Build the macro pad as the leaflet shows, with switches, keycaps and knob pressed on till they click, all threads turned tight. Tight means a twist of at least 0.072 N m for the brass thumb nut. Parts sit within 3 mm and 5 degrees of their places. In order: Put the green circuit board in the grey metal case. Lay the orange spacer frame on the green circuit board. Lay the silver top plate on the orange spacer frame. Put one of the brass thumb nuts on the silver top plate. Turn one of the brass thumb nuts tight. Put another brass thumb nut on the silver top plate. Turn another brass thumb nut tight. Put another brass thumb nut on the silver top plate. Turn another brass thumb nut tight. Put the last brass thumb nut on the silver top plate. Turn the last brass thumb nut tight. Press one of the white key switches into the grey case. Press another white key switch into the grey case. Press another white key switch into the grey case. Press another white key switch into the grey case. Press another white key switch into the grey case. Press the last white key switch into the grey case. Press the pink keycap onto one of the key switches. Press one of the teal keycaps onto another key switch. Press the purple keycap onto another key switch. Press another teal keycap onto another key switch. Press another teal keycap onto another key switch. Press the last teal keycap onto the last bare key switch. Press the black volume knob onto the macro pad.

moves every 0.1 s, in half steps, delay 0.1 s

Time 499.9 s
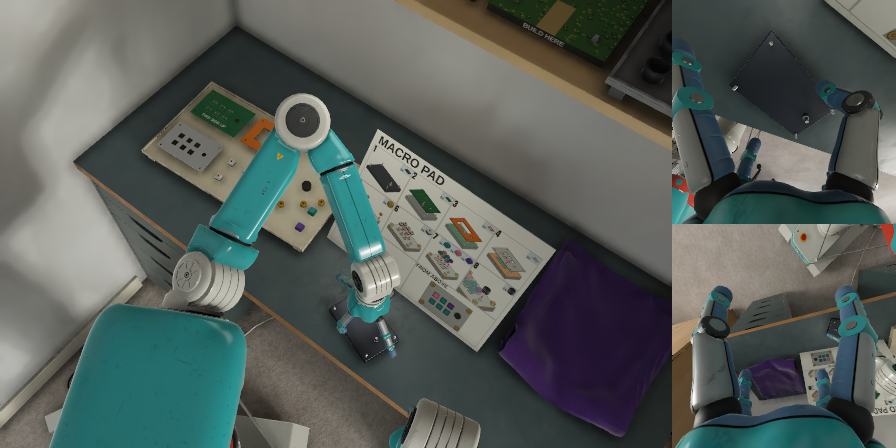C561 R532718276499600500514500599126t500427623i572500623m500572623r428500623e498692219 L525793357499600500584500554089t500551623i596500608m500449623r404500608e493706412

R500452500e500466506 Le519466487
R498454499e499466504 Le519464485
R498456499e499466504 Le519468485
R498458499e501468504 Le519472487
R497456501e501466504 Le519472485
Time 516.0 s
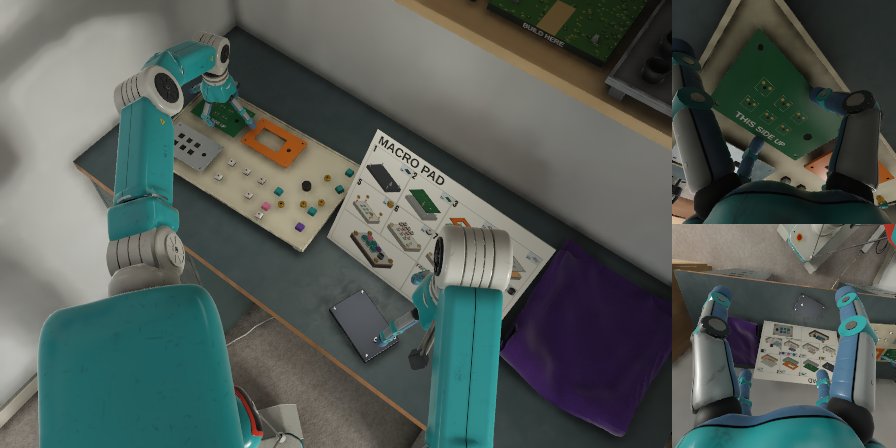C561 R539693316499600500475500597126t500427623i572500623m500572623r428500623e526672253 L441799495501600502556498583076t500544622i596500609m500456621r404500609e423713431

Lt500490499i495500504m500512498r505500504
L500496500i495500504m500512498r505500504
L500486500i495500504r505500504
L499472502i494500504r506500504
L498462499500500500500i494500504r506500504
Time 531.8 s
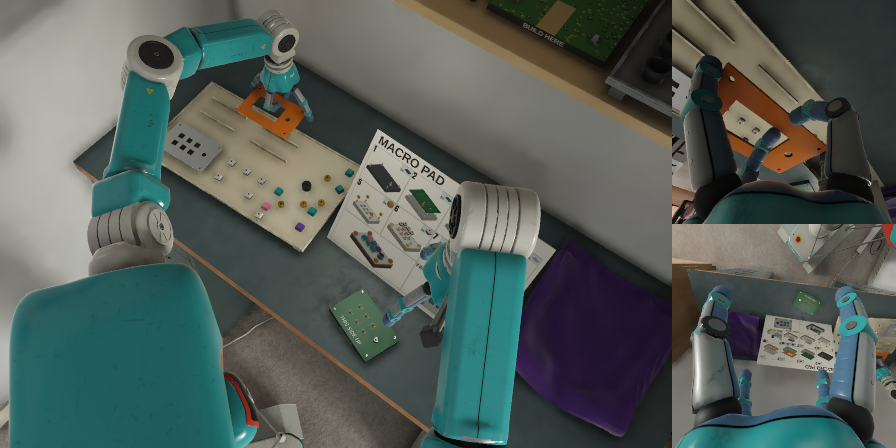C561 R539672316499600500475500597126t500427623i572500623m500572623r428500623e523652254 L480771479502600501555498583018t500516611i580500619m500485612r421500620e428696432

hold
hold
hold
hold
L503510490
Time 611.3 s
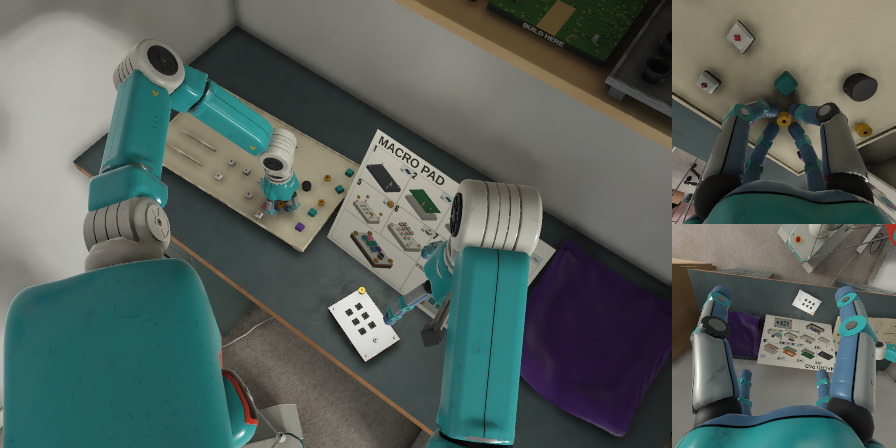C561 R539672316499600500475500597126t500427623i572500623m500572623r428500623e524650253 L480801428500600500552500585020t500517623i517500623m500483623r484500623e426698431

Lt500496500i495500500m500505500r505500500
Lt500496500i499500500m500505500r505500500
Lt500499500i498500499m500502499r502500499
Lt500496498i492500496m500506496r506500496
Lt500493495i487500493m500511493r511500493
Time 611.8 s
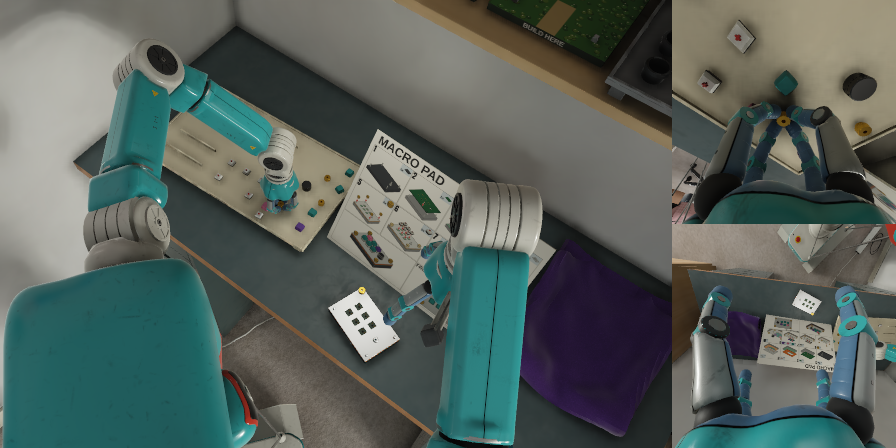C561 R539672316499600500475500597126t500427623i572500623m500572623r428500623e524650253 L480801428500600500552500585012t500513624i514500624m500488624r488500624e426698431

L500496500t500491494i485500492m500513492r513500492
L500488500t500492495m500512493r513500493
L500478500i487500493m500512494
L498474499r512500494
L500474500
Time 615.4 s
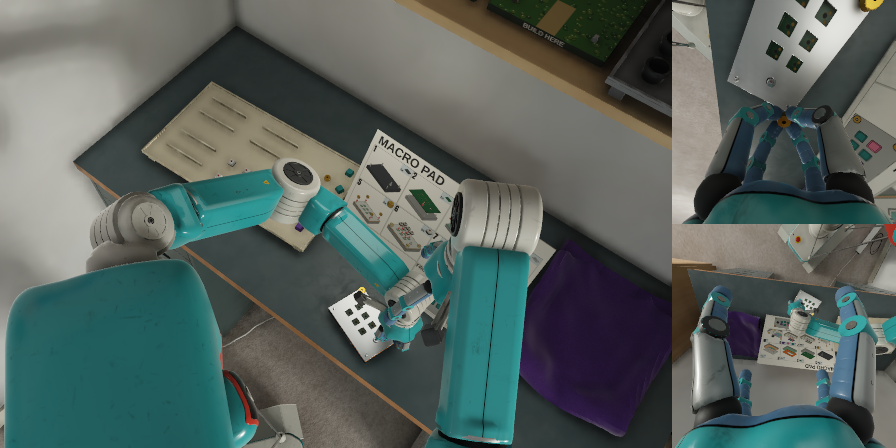C561 R539672316499600500475500597126t500427623i572500623m500572623r428500623e524650254 L541796348500600500466500594010t500512622i512500623m500489623r489500623e486733395

Li487501493r513501493
Li487501493r513501493
Li487501493r513501493
Li487501493r513501493
L497498501i487502493r513502493
L503504505i487502493r513502493
L506510508498500499500i487502493r513502493
L505514506i487502493r513502493
L501514503i487502493r513502493
L498514499i487502493r513502493
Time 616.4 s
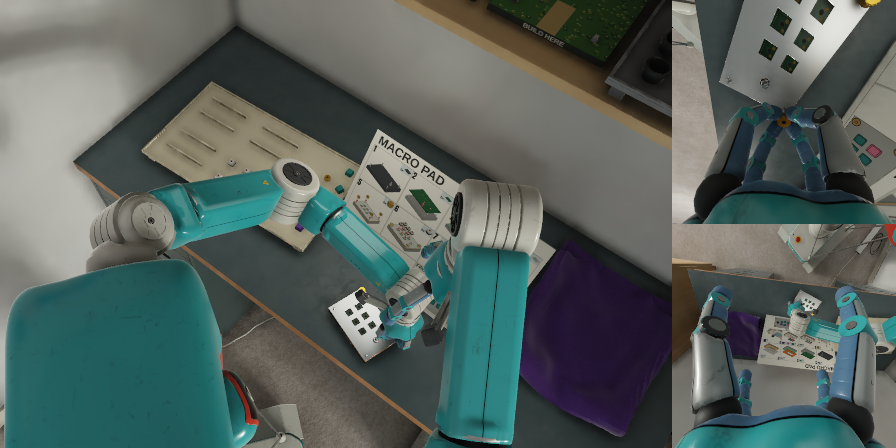C561 R539672316499600500475500597126t500427623i572500623m500572623r428500623e524650254 L542798349500600499466501594010t500512622i512500623m500489623r489500623e486734395

L499512497i487502493r513502493
L499506497i487502493r513502493
L498502499i487502493r513502493
Li487502493r513502493
Li487502493r513502493
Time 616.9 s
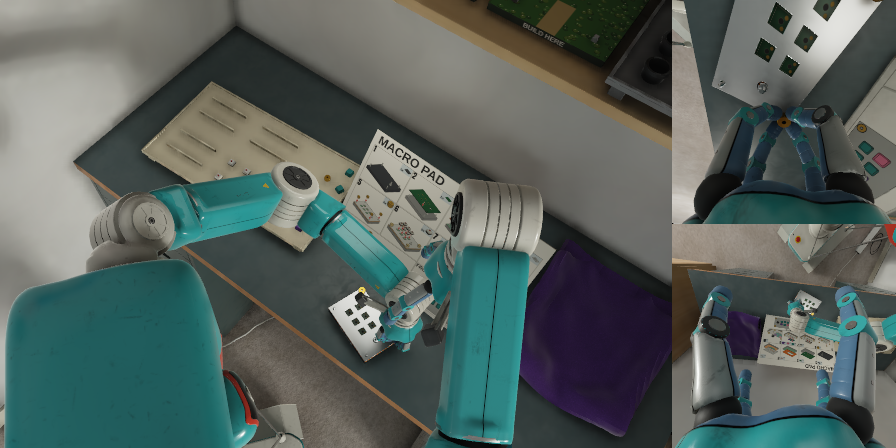C561 R539672316499600500475500597126t500427623i572500623m500572623r428500623e524650254 L542801349500600499466501594010t500512622i512500623m500489622r489500623e486735394

Li487502493r513502493
Li487502493r513502493
L498496499500508500500t500492496i486502493m500512494r514502493
L498496499500550500500t500491496i485502492m500513493r514502492
L498498499499594502500i486502492r515502492
L498498499499616502500i486502492r515502491
L497496501499622502500t500491495i486502492r515502491
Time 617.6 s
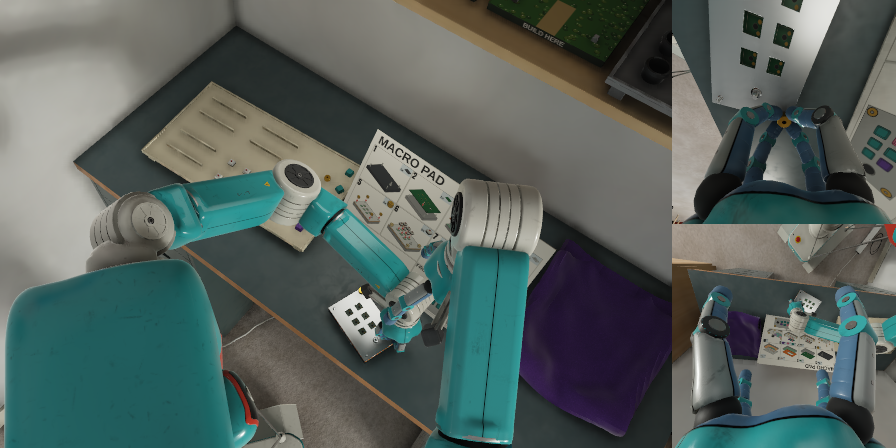C561 R539672316499600500475500597126t500427623i572500623m500572623r428500623e524650254 L542801349500600499501501600010t500512623i512500623m500489622r489500623e487733395

L497496501498622499500i486502492r515502492
L497496501498622499500i486502492r515502492
L497496501500620500500i486502492r515502492
L498496499501622503500i486502492r515502491
L498496499499622502500i486502492r515502491
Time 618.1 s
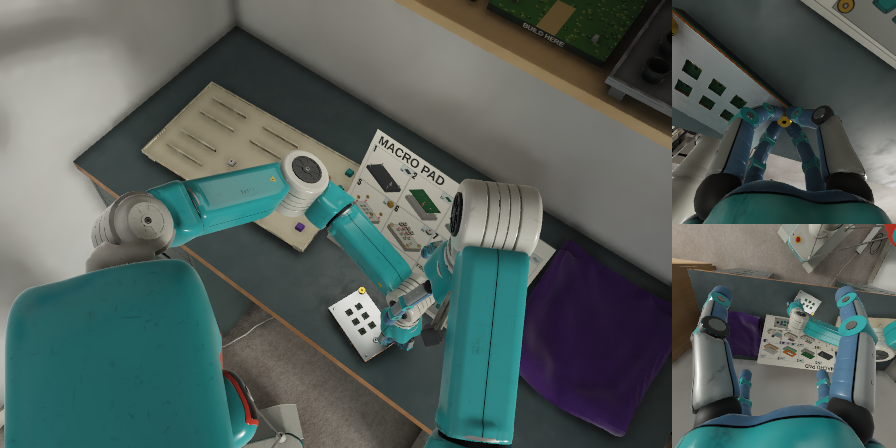C561 R539672316499600500475500597126t500427623i572500623m500572623r428500623e524650254 L542801349499600499590501543010t500512623i512500623m500489622r489500623e490727395

L498496499500622500500i486502492r515502491
L500496500500620500500i486502492r515502492
L500496500499622502500i485502492r514502492
L500496500499622502500i485502492r515502492
L498496499498622499500t500491495i486502492r515502491
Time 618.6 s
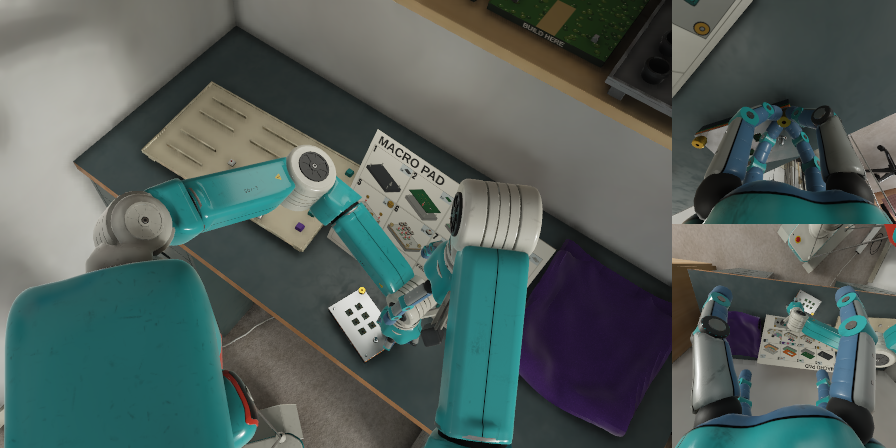C561 R539672316499600500475500597126t500427623i572500623m500572623r428500623e524650254 L542801349499600502578502437010t500512622i512500623m500489623r489500623e493722395

L498496499498622499500i486502492m500512493r515502491
L498496499499620502500i485502492r515502492
L498496499499622502500i485502492r514502492
L498496499499622502500i485502492r514502492
L498496499500622500500i485502492r515502492
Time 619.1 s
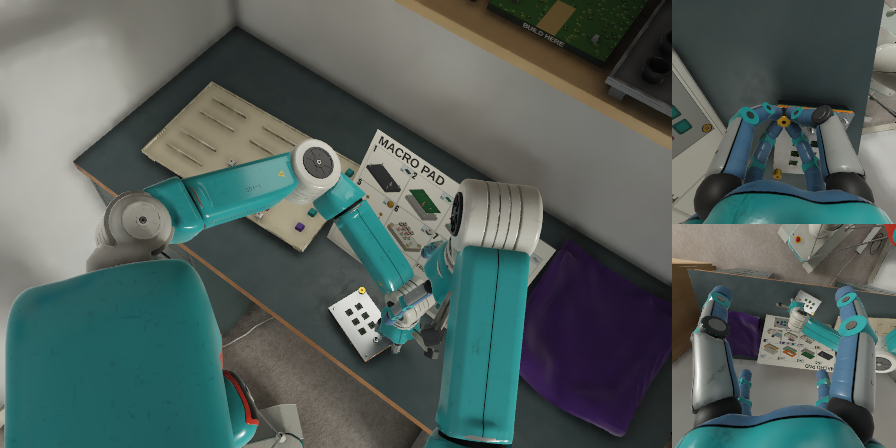C561 R539672316499600500475500597126t500427623i572500623m500572623r428500623e524650254 L542801349500600501477501403010t500512622i512500623m500489623r489500623e495717395

L498496499500622500500i485502492r515502492
L496496499499622502500i485503492r515502492
L496496499499622502500t500493496i489502494m500509495r511502494
L496496499500622500500t500498499i496501498m500504498r504501498
L496496499500606500500t500501500i501500500m500499500r499500500
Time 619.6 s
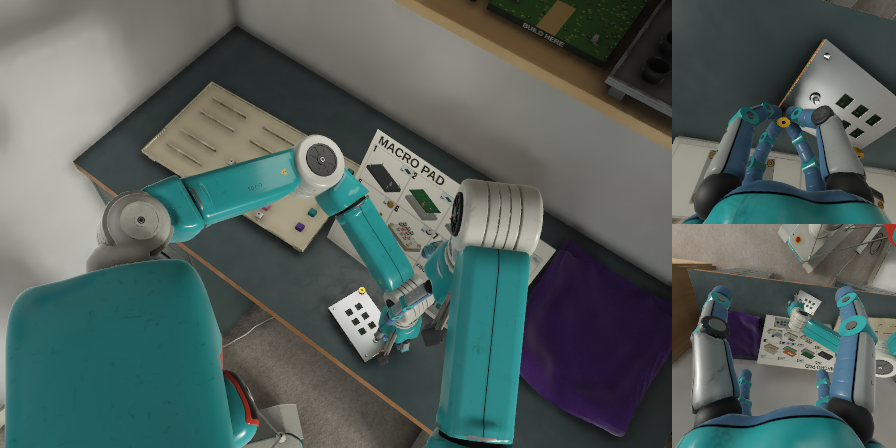C561 R540672316499600500475500597126t500427623i572500623m500572623r428500623e524650254 L542801349501600500402501478010t500512622i512500623m500489623r489500623e496714395

L498496499500524500500t500503500i502500500m500499500r498500500
L498496499500432500500t500504500i503500500m500498500r497500500
L498496499500388500500
L498498499500380500500t500501500m500499499
L498498499501378498500i502500500m500498500r498500500
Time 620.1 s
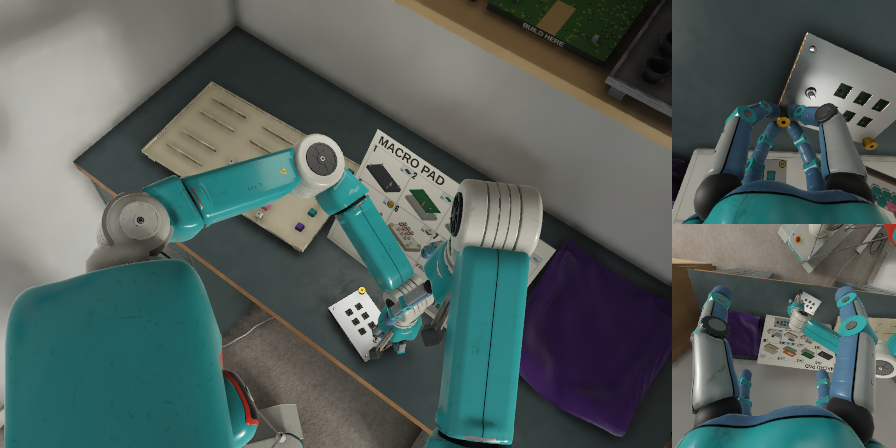C561 R539672316499600500475500597126t500427623i572500623m500572623r428500623e524650254 L542801349501600500403501475017t500516622i515500623m500486623r486500623e496714395

L500496500501378498500t500500501m500498500r498500500
L498496499500378500500t500501501
L498498499500378500500
L500498500503378499500t500501500m500499500r499500500
L500498500503378499500
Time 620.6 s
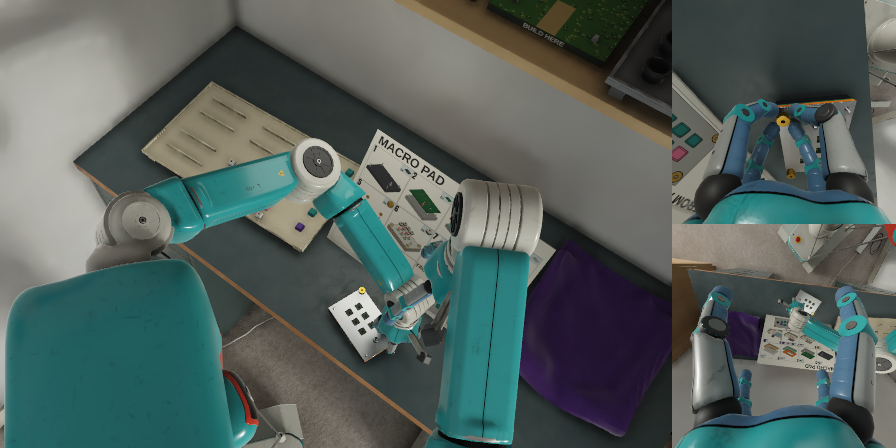C561 R539672316499600500475500597126t500427623i572500623m500572623r428500623e524650254 L541801349500600501480501402019t500516623i517500623m500484623r483500623e494718395

L498496499501378498500
L498496499501378498500
L497498501501378498500
L500498500501378498500
L500496500501378498500
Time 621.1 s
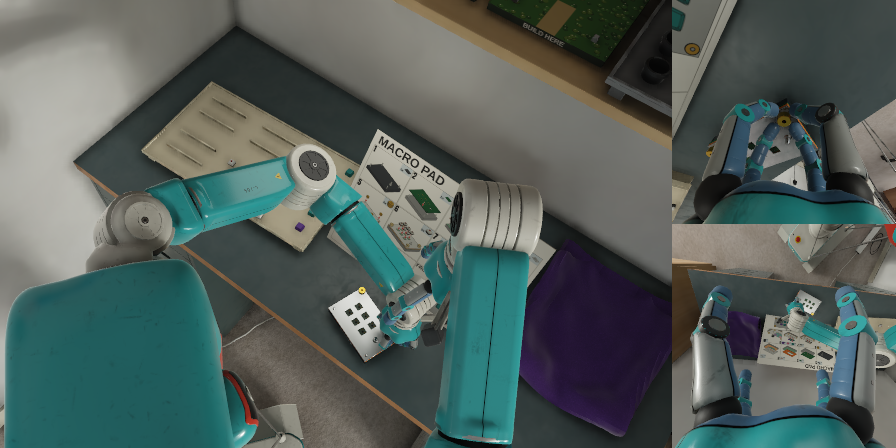C561 R539672316499600500475500597126t500427623i572500623m500572623r428500623e524650254 L542801349499600501586501449021t500517623i517500623m500483623r483500623e492723395

L499496497501378498500
L496498499500378500500e494514500
L498498499500380500500
L500496500501378498500
L498496499501378498500
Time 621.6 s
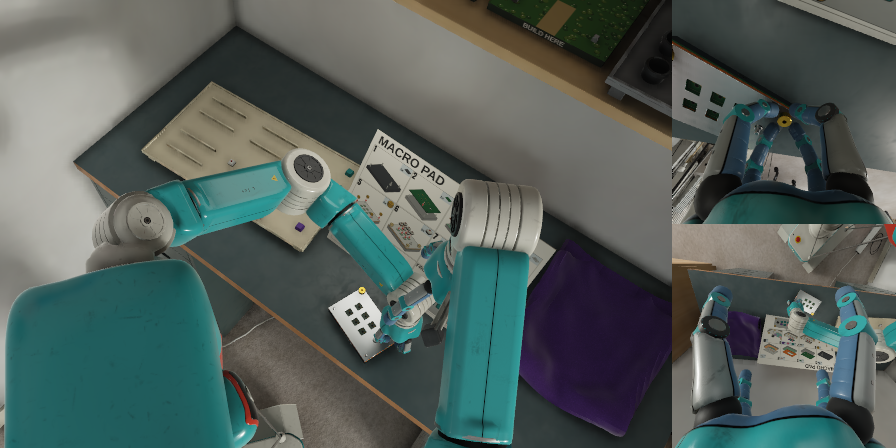C561 R539672316499600500475500597126t500427623i572500623m500572623r428500623e524650254 L542801349498600499589502545021t500517623i517500623m500483623r483500623e490726395

L498496499501378498500
L498498499500380500500
L499498497500378500500
L500496500502386501500
L498496499500428500500
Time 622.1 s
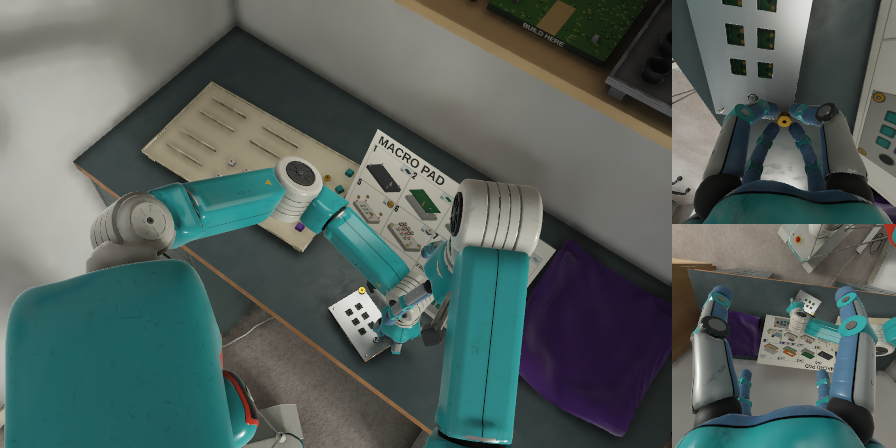C561 R539672316499600500475500597126t500427623i572500623m500572623r428500623e524650254 L542801349500600498498502600021t500517623i517500623m500483623r483500623e487733395

L500498500501474498500
L498498499
hold
Lt500496500i496500500m500504500r504500500
L498496499500500500500t500495500i495500500m500505500r505500500
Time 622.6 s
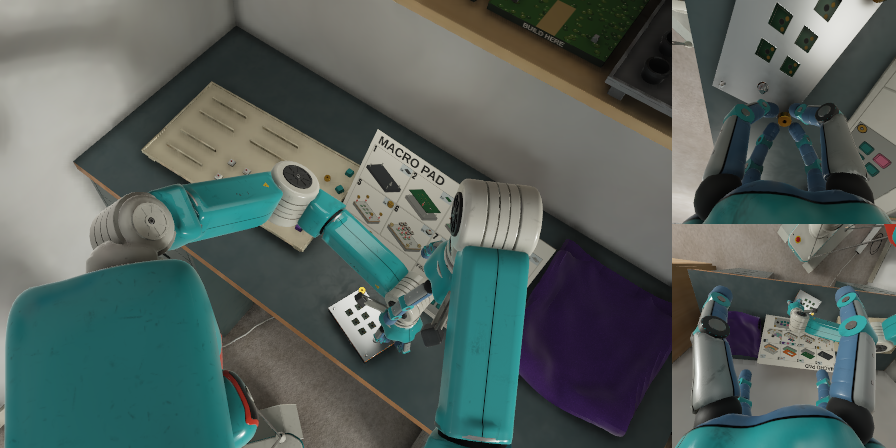C561 R539672316499600500475500597126t500427623i572500623m500572623r428500623e524650254 L542801349500600499466501594021t500517623i517500623m500483623r483500623e486734394

Lt500495500i495500500r505500500
Lt500495500i495500500m500505500r505500500
L498496499500508500500t500500499i495500500m500505500r501500500
L498496499500550500500t500497498i497500498m500503498r503500498
L498498499500596500500t500493496i492500495m500508495r509500495
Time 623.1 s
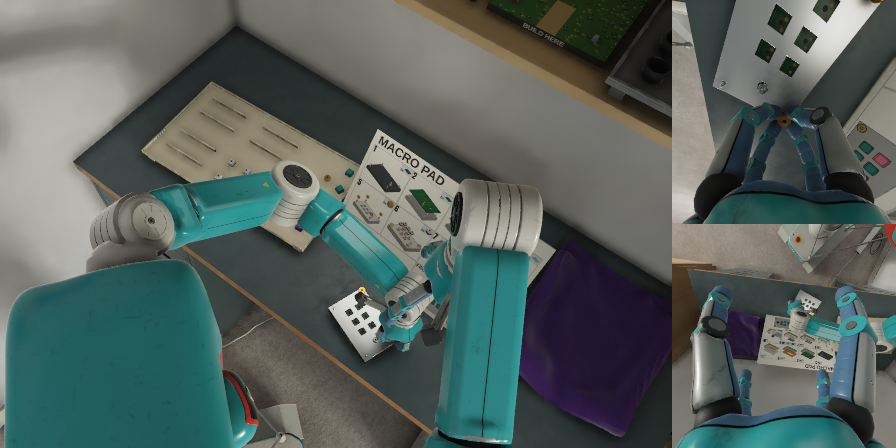C561 R539672316499600500475500597126t500427623i572500623m500572623r428500623e524650254 L542801349500600499468501595012t500513624i512500624m500487624r487500624e486734395

L500498500499618502500t500489495i487500492m500513492r515500492
L500496500499622502500t500488494i486500492m500514492r516500491
L498496499500622500500
L498496499500620500500t500490495
L499496497499622502500
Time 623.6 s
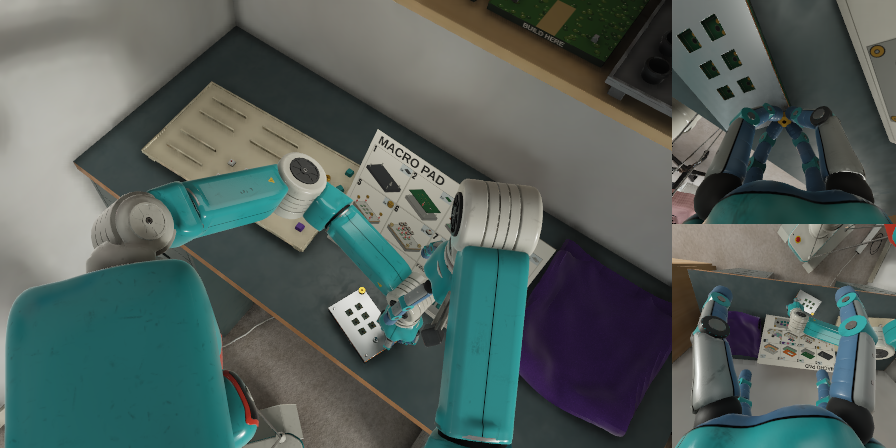C561 R539672316499600500475500597126t500427623i572500623m500572623r428500623e524650254 L542801349499600499563501578010t500512623i511500623m500489623r488500623e489728395

L499496497499622502500
L498496499499622502500
L498496499497622501500
L498496499497622501500
L496494499500622500500
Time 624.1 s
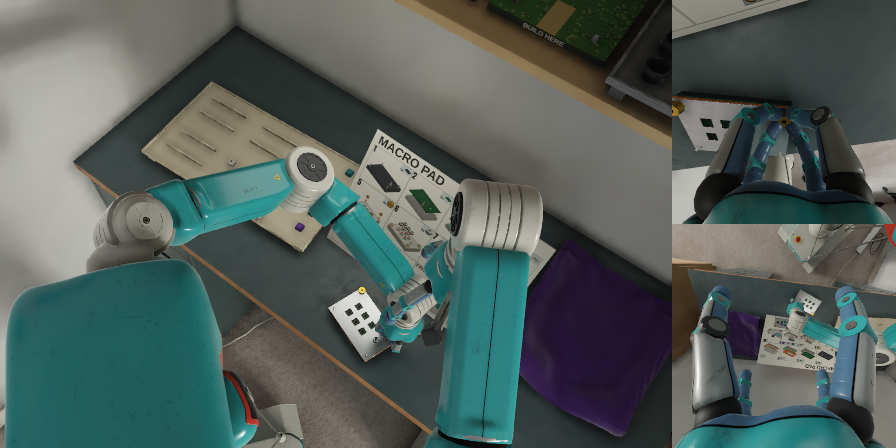C561 R539672316499600500475500597126t500427623i572500623m500572623r428500623e524650254 L542801349498600501597502477010t500512623i511500623m500489623r488500623e492723395

L496496499500620500500
L498496499499622502500
L497496501499622502500
L497496501500622500500
L497496501500622500500
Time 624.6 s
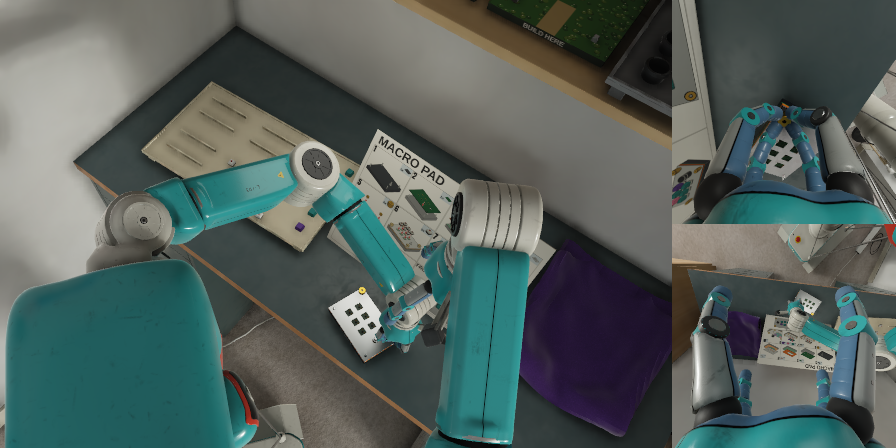C561 R539672316499600500475500597126t500427623i572500623m500572623r428500623e524650254 L542801349500600501522501402010t500512623i511500623m500489623r488500623e494719395

L497496501499622502500
L497496501499622502500
L497496501500622500500
L497496501500620500500
L497496501499622502500t500492496i489500494m500510495r511500495
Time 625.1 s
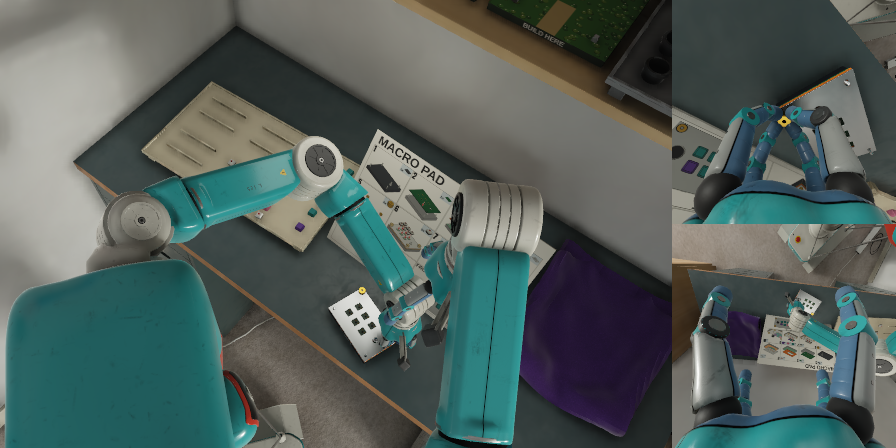C561 R539672316499600500475500597126t500427623i572500623m500572623r428500623e524650254 L542801349501600500422501438010t500512623i511500623m500489623r488500623e496715395

L497496503499622502500t500497498i496500498m500504498r504500498
L497496503500606500500t500501500i501500500m500499500r499500500
L497496501500522500500t500503500i502500500m500498500r498500500
L497496501500432500500t500504500i503500500m500497500r497500500
L498498499503388499500t500504500r496500500
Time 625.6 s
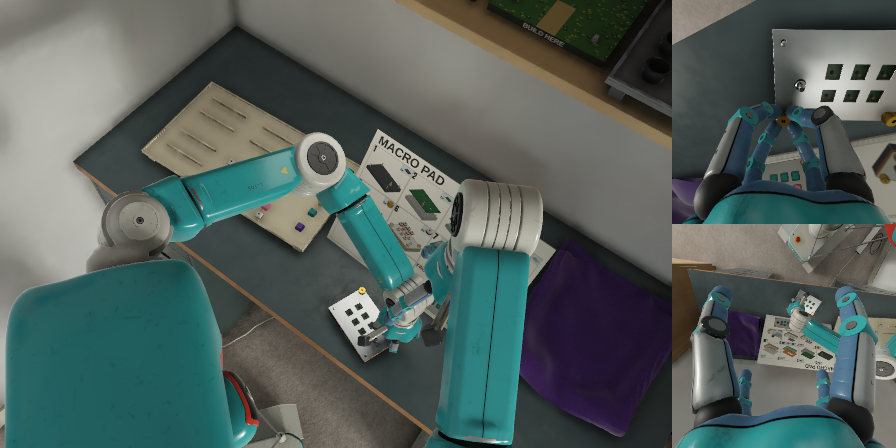C561 R539672316499600500475500597126t500427623i572500623m500572623r428500623e524650254 L541801349501600499401501516014t500513623i514500623m500486623r487500623e496712395

L500498500503380499500i502500499m500498499r497500500
L498496499501380498500t500501500
L499496497501378498500m500499500
L499496497501378498500i501500500r499500500
L499498497501378498500m500499501
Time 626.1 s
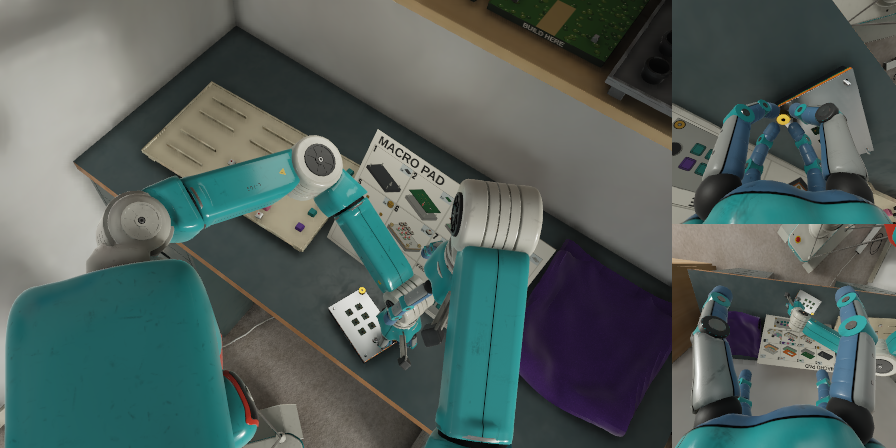C561 R539672316499600500475500597126t500427623i572500623m500572623r428500623e524650254 L541801349501600501439502421020t500517623i516500622m500484622r484500623e495715395

L498498499501380498500
L500498500501378498500
L500498500501376498500
L500496500501378498500
L498496499501380498500e494510500
